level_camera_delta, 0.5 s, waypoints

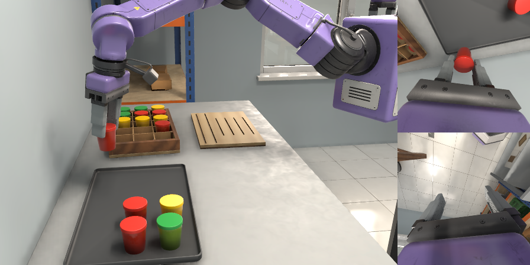R 709 123 1521, 0 100 0, -85 0 -53, 94. L -205 268 768, -17 98 5, -31 0 -95, 44. Base. Camera 425, 0 35 94, 100 1 0

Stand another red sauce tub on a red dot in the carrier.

R500500500500500500500 L481510725500526500498 B500500500
